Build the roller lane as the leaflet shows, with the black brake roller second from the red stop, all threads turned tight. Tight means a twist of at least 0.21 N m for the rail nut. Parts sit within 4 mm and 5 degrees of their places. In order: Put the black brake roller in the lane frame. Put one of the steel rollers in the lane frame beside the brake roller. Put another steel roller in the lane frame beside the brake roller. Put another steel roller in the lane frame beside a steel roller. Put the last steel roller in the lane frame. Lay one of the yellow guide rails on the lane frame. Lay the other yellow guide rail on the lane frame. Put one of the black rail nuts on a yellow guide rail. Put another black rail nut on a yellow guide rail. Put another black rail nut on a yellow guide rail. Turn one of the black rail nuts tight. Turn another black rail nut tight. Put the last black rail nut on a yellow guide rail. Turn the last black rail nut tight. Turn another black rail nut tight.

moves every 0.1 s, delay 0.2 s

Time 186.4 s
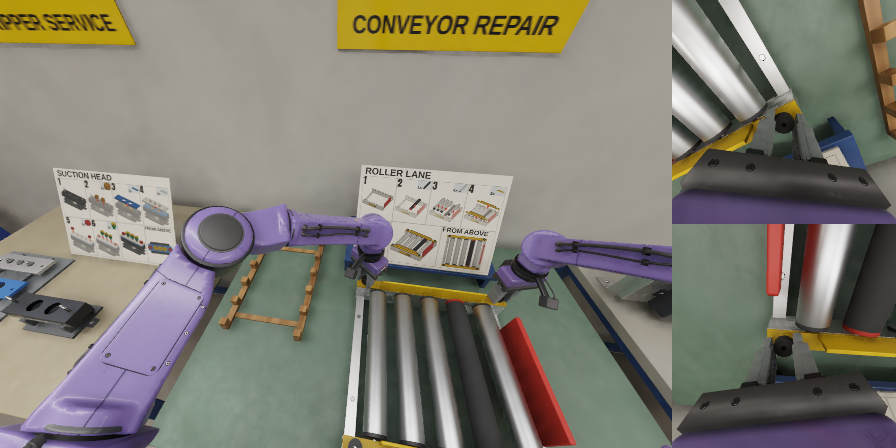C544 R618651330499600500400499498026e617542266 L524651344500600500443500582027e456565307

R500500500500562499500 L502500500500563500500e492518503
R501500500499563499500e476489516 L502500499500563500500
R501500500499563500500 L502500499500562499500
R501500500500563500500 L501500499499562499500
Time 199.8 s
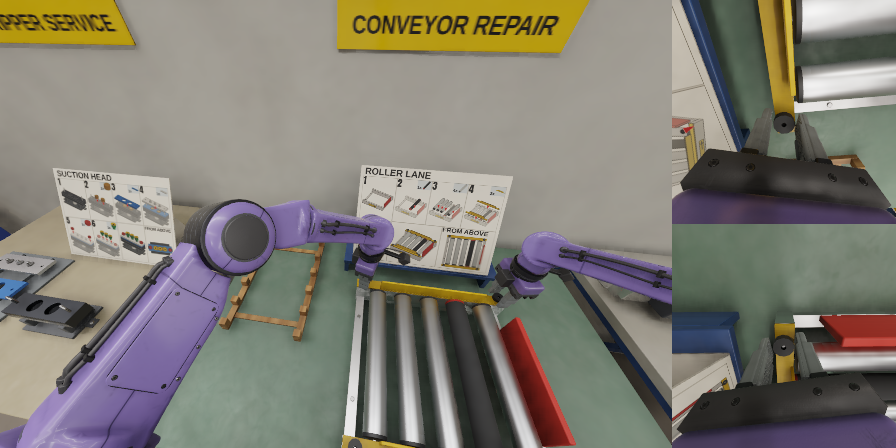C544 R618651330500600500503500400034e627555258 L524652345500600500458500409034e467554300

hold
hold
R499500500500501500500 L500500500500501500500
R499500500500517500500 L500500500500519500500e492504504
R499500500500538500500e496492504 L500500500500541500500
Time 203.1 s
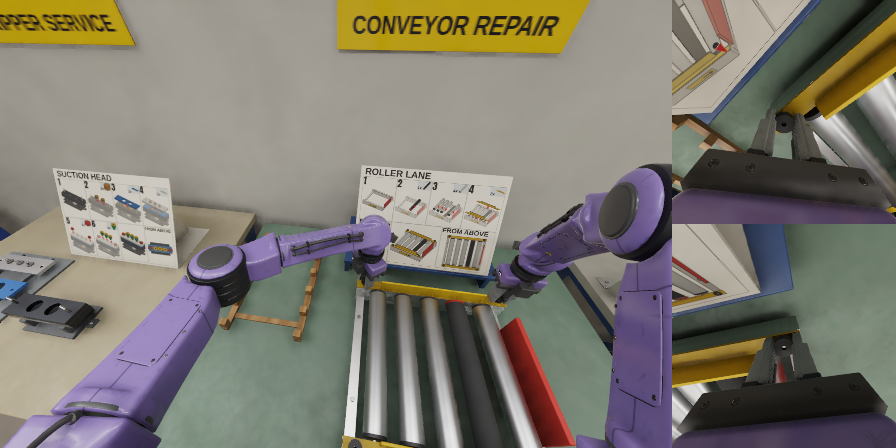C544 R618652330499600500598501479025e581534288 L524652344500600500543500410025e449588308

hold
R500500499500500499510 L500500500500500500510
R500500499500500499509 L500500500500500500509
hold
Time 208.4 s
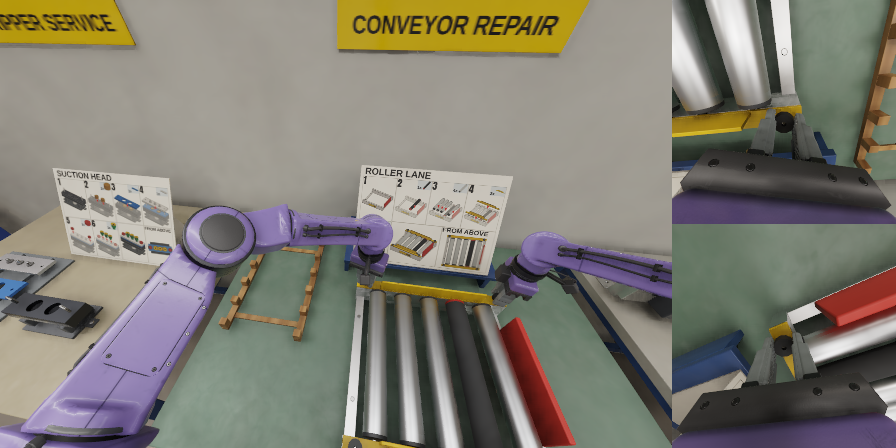C544 R618652330500600500453500412025e625551260 L524652344500600500414500552025e456564307

R500500500499567499500e480480515 L501500500500562500500
R500500500499567500500 L501500500500562499500
R500500500500567500500 L501500500500562499500e492514502
R500500500500567500500 L501500499500561500500
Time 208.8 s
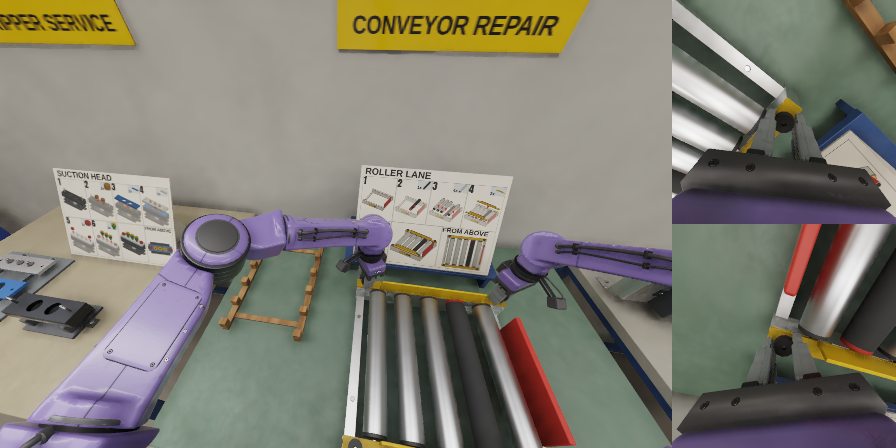C544 R618652330500600500403500476025e619544265 L524652344500600500475500597025e453570308

R500500500499567500500 L501500499500561500500e494517502
R500500500499567500500 L501500499500562500500
R500500500499567499500e474489518 L501500499500562500500
R501500500499567499500 L501500499499562500500
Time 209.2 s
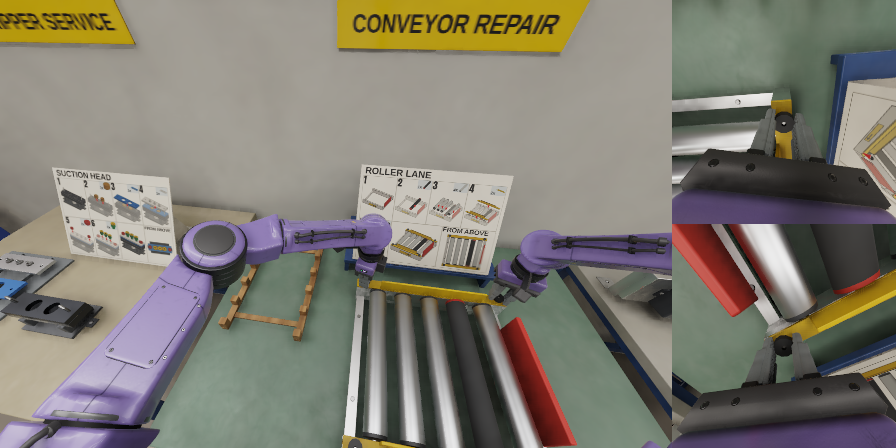C544 R618651330499600500417499556025e610537270 L524651344500600500549500587025e451574308

R501500500499567499500 L500501499499562500500e498513500
R501500500499567499500 L500501499499562500500
R501500500499567499500 L500501499500562500500e498514500
R501500500499567499500 L500501499500562500500
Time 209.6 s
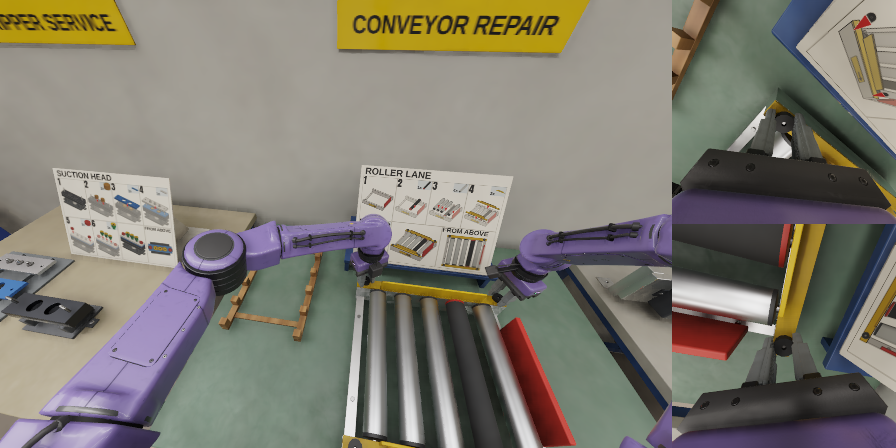C544 R618652330499600500486500599025e601534276 L524652345500600500596500529025e450579309

R501500500499567499500 L500501499500562500500e498516499
R501500499499567499500 L500501499500562500500
R501500499499567499500 L500501499500562500500
R501500499499567499500e477503513 L499501499500562500500e499511499
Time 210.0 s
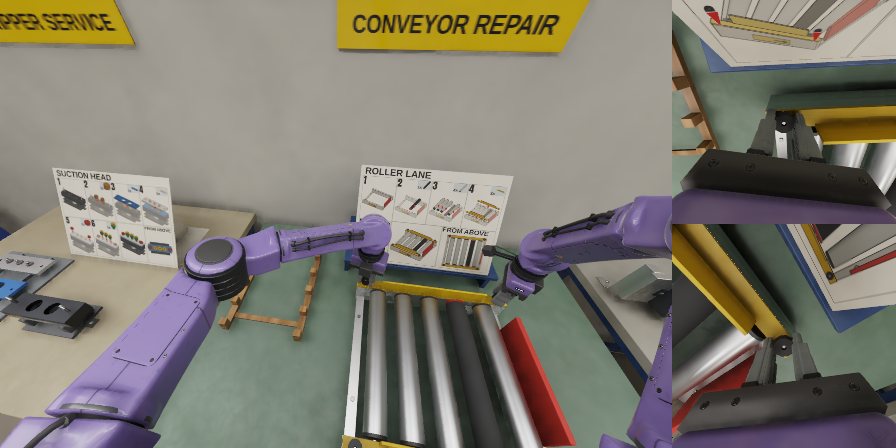C544 R618652330499600500564500577025e591533282 L524652345500600500589500454025e449584308

R501500499499566499500 L499501499500561500500
R500500500499548499500 L499501499500545500500
R500500499500526500500
hold
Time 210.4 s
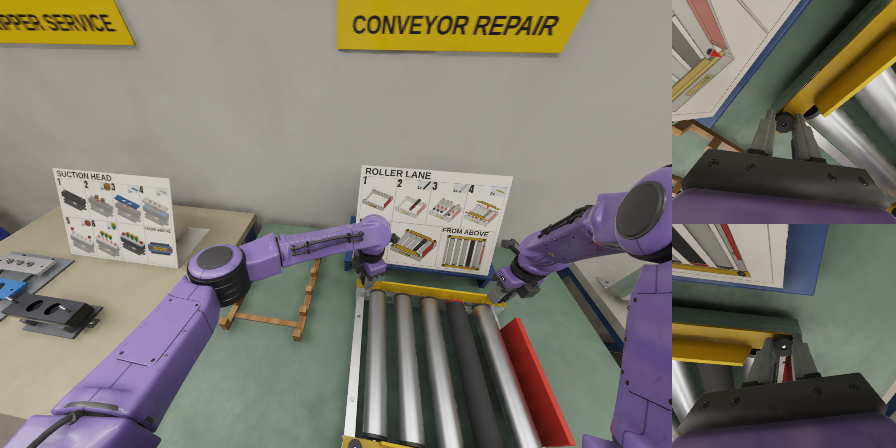C544 R618652330499600500600501504025e583534287 L524652344500600500532500405025e449588308

hold
L499501499500500500500
hold
L500500500
hold
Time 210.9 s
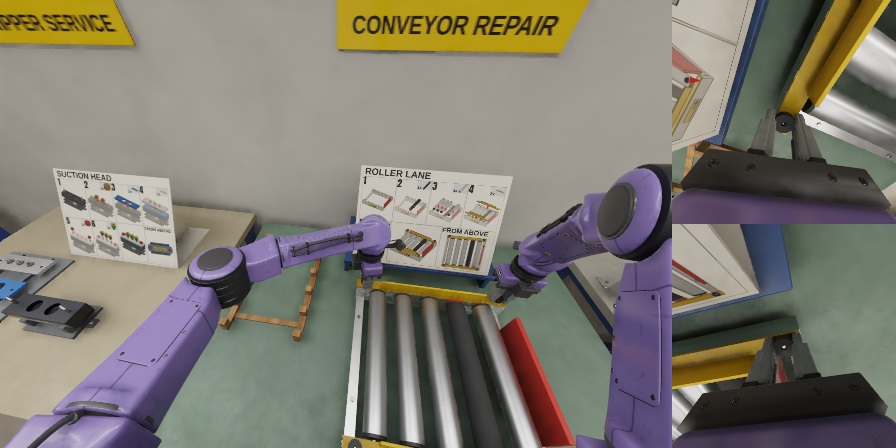C544 R618652330499600500598501481025e581534288 L524652344500600500511500401025e449589308

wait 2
R500500500500500500510 L500500500500500500510
R500500500500500500509 L500500500500500500509
hold
R500500500500486500500 L500500499500486500500
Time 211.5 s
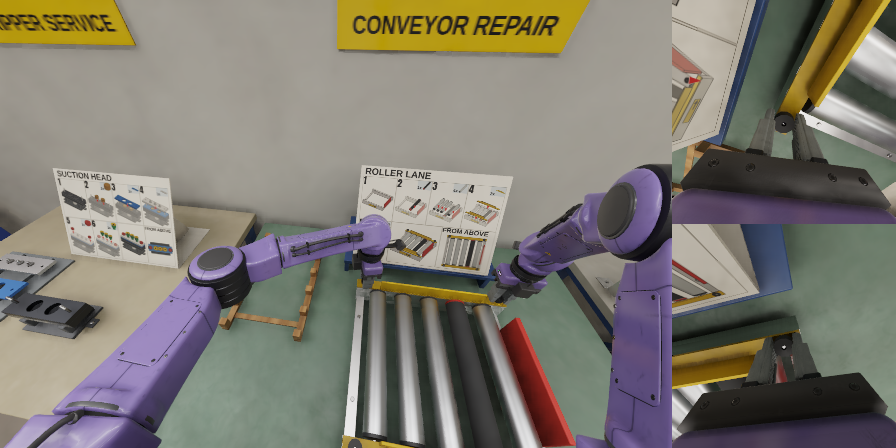C544 R618652330499600500598501481032e581534288 L524652344500600500511500401036e449589308

R500500500500464500500 L499500499500464500500e498493501
R500500500500446500500 L499500500500446500500
R500499500500438500500 L500500500500438500500e500491501
R500499500500436500500 L500500500500436500500
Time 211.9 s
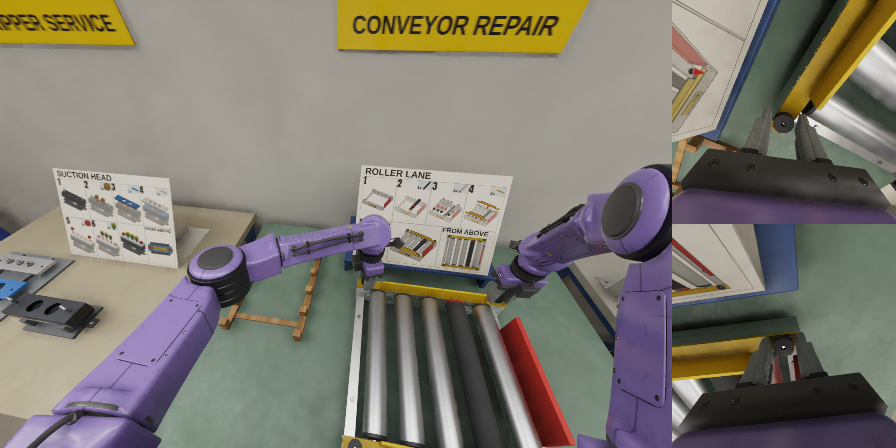C544 R618652330500600500600500498034e582534287 L524652344500600500528500404034e449587308

R500500500500436500500 L500500499500436500500
R500500500500436500500 L499500500500436500500e501489501
R500500500500436500500 L499500500499436500500
R500500500500436500500e527502484 L500500500499436500500
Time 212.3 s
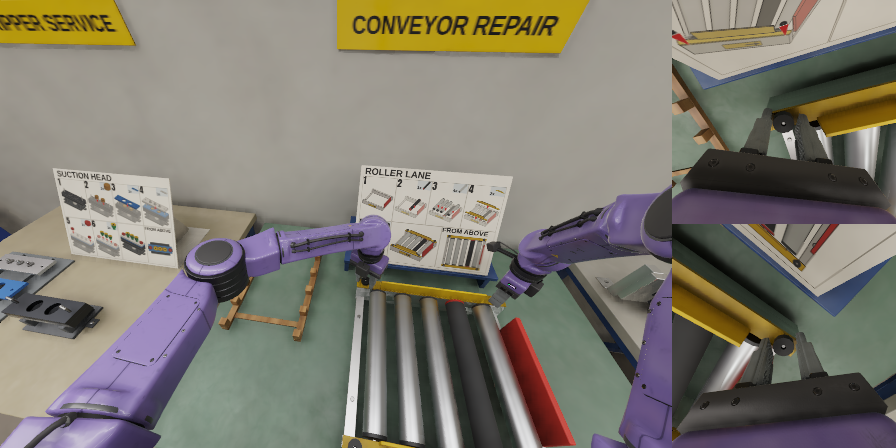C544 R618652330500600500572501569034e590533283 L524652344500600500587500451034e449583309

R499500500500436501500 L500499500500436501500
R500500499500436501500 L501499500500436501500e505486500
R500500500500436500500 L501499499500436500500
R500500500500436500500 L500500500500435500500e503489499
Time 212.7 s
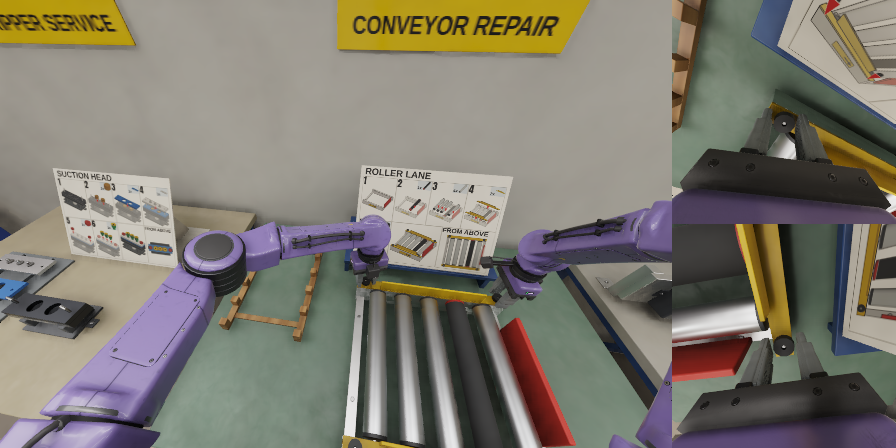C544 R618652330500600500501500600034e599534278 L524652344500600500596500528034e450579309

R499500500500436500500 L499500500500436500500
R500499500500436500500 L499500500499436500500
R500500500500436500500e525514482 L500500500499436500500e506486498
R500500500500436500500 L500499500500436500500
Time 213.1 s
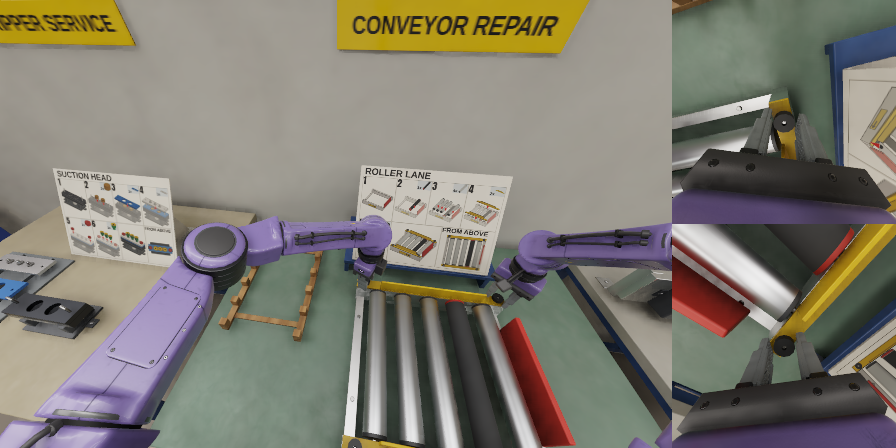C544 R618652330500600499429500570034e608537273 L524652344500600500546500589034e452574308

R500500500500437501500 L500499500500436500500e506488498
R500500500500437501500 L500500500500436500500
R500500500500436500500 L500500500499435500500
R499500500500436500500e518520485 L499500500500435500500e509486496
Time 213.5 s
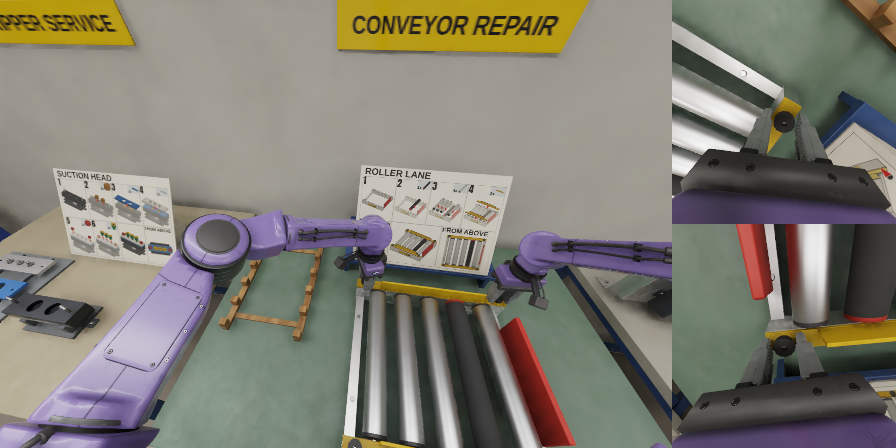C544 R618652330500600500400500498034e616542267 L524652344500600500469500595034e454568308

R499500500500436500500 L500499499500436500500
R500500499500436500500 L500500499500436500500
R500500500501436500500 L500499500499436500500e511486494
R500500500500436500500e512519489 L499500500499436500500
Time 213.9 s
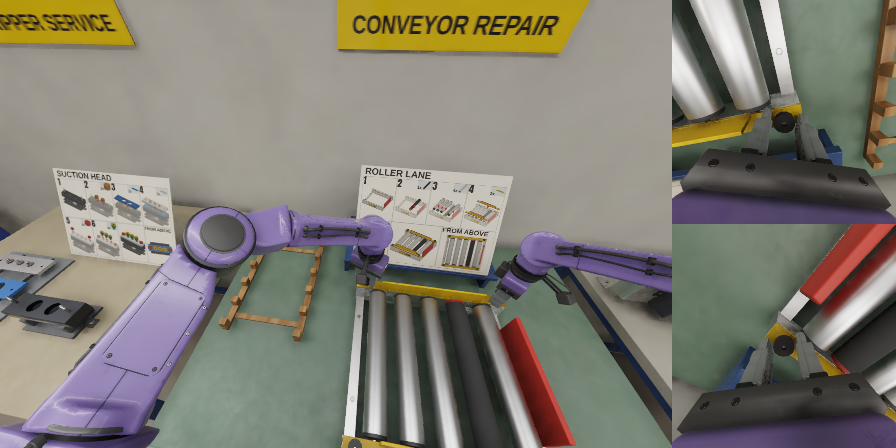C544 R618652330500600499432499427034e623549261 L524652344500600500410500544034e457563306

R500500500500436500500 L500500500500436500500
R500500500500442500500 L500500500500442500500
R500499500500451501500 L500499500500451500500e510490494
R500500499500464500500 L499499500500464500500
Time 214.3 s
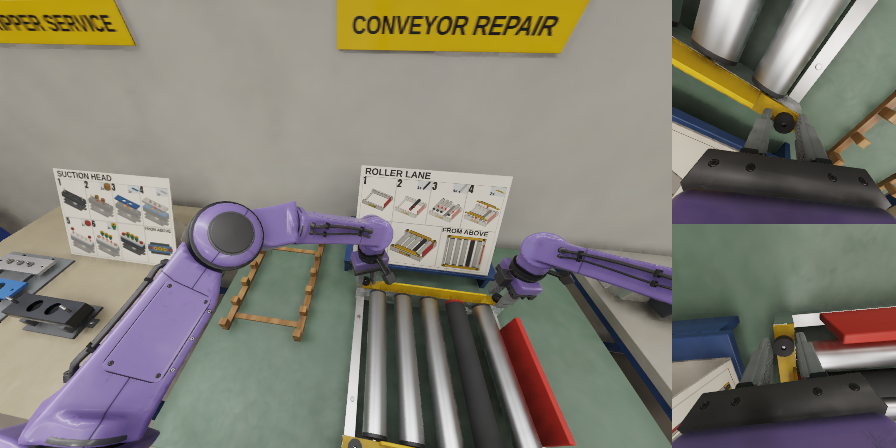C544 R618652330500600499505499400034e627556258 L524652344500600500406500466034e461558304

R500500500500476500500 L499500500500476500500
R499500500500487500500 L500500500500487500500
hold
hold
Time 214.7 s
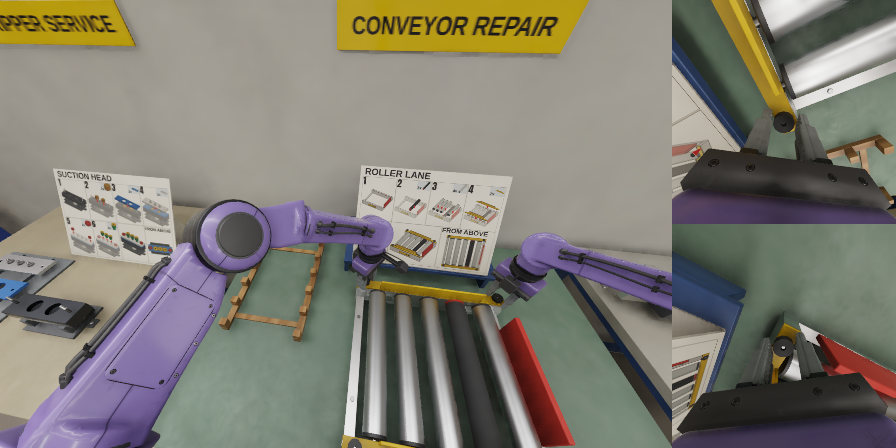C544 R618652330500600499553500415034e629559256 L524652344500600500434500425034e464556302

R500500500501500500479 L499500500500500500479
L499500500
hold
hold
